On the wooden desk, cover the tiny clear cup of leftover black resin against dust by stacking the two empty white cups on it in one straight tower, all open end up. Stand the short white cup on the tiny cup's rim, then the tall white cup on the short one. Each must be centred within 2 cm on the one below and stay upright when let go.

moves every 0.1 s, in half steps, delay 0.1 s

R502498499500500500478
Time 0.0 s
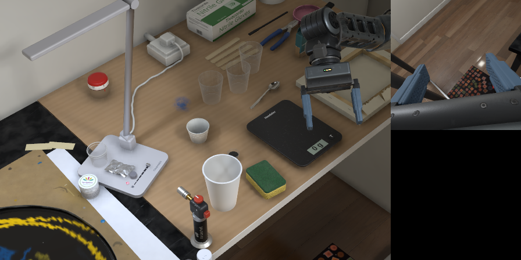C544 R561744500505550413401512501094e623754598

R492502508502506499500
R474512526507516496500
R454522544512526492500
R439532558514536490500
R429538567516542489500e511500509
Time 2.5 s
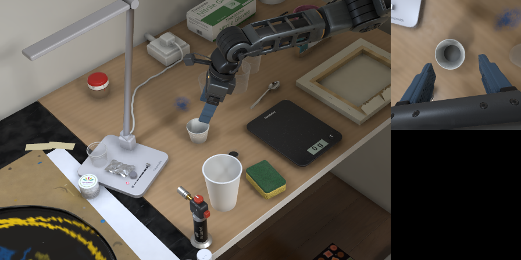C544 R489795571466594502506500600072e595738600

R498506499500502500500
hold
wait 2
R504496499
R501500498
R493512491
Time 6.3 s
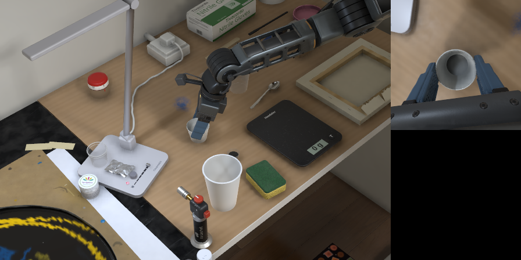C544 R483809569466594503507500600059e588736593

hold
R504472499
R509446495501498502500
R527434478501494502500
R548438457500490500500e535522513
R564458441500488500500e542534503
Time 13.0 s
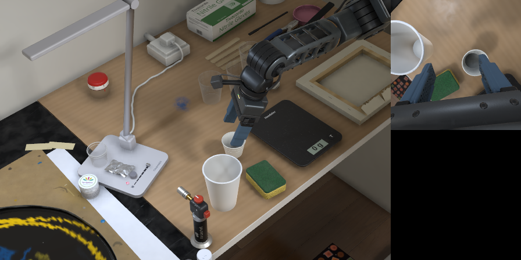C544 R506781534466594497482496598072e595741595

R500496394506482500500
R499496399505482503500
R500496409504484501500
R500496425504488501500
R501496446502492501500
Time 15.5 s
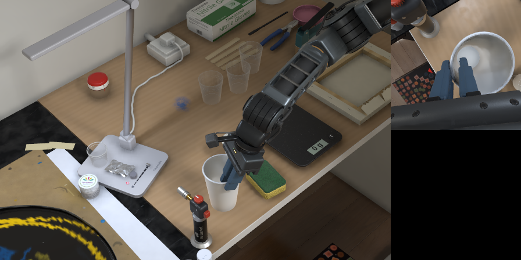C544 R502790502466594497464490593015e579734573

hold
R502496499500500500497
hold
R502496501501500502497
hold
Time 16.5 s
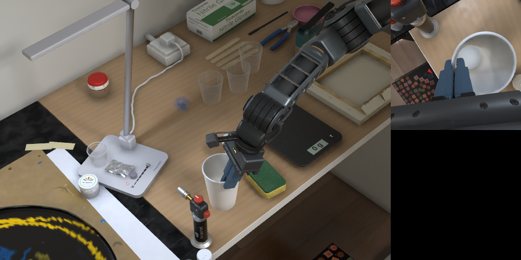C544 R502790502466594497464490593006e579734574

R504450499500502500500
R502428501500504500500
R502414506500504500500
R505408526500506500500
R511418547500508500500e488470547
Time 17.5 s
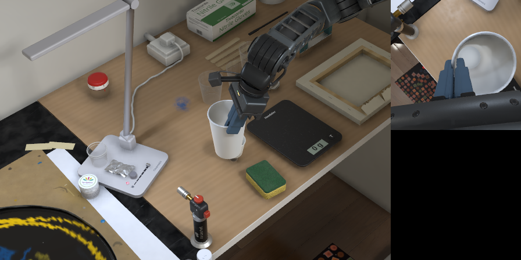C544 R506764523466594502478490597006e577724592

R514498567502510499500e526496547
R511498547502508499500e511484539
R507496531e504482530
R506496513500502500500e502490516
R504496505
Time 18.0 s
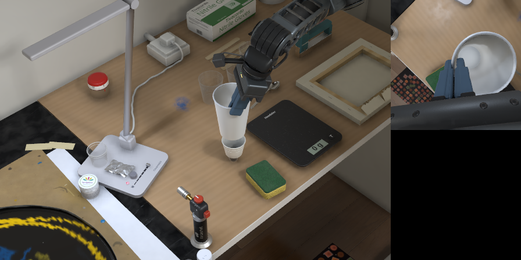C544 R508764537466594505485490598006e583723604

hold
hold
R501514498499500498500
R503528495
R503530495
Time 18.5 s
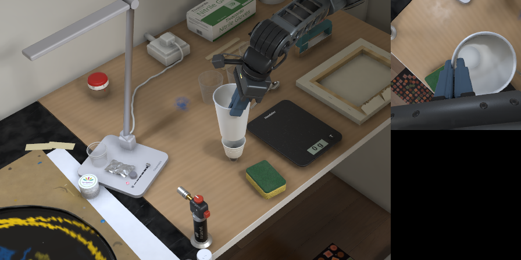C544 R508767537467594504485490598006e583723605

R501522498
R502514499
R504506499
hold
hold
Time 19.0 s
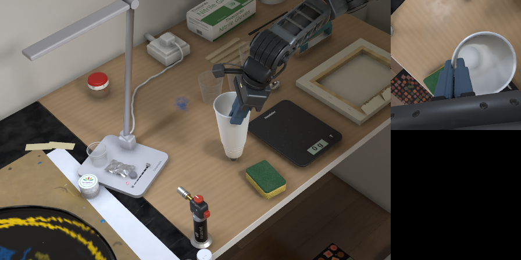C544 R508772537467594504485490598006e584726604

hold
R502496499498500501507
hold
hold
hold
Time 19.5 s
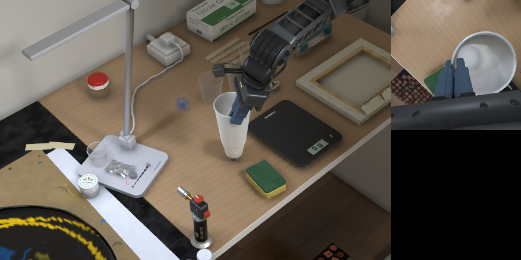C544 R508772537467594504485491599008e585726604

hold
hold
hold
hold
R502496501500500500532
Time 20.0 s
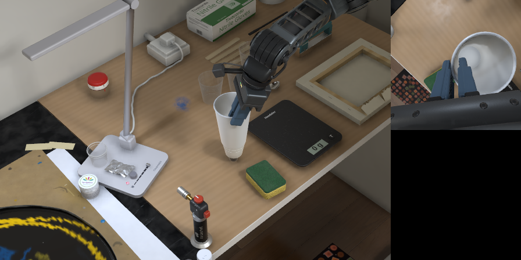C544 R508772537467594504485491599013e585726604

R504490501
R510474499
R516456498
R524444497
R532440495e488472518
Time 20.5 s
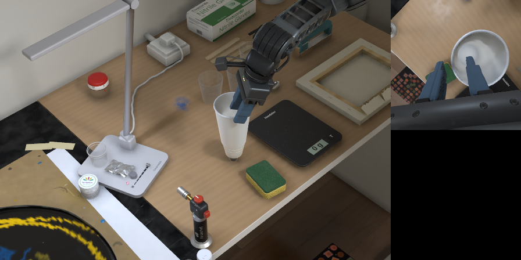C544 R510766537466594503485491599039e584725605

R542448495e489464526
R546458495e492462529
R542474495e494468522
R532486495e496478514
R518492497e498490507
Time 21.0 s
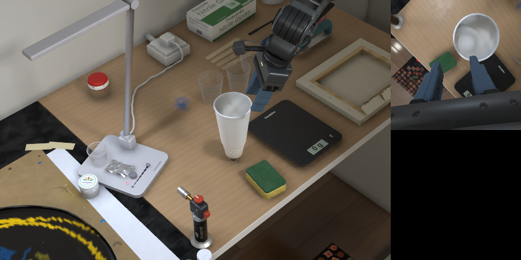C544 R520756536466594504485491599045e582716611

hold
hold
hold
R502498499
R502498499501500502500
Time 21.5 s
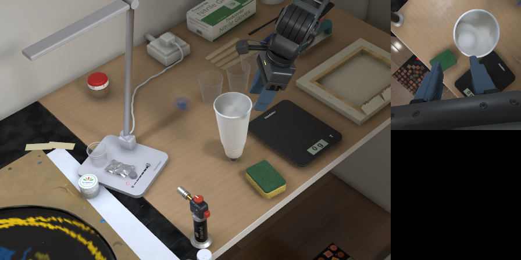C544 R522756535467594504485491599045e582715612

hold
hold
hold
hold
hold
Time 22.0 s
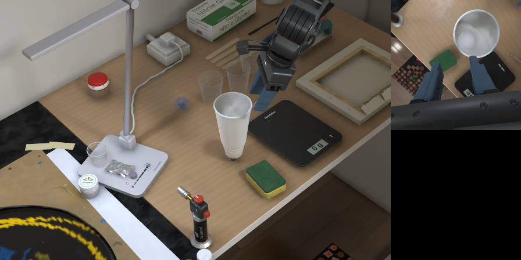C544 R521756535466594504485491599045e582715612

hold
hold
hold
hold
hold
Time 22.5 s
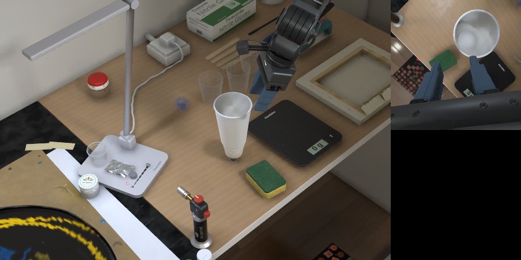C544 R521756535466594504485491599045e582715612

done
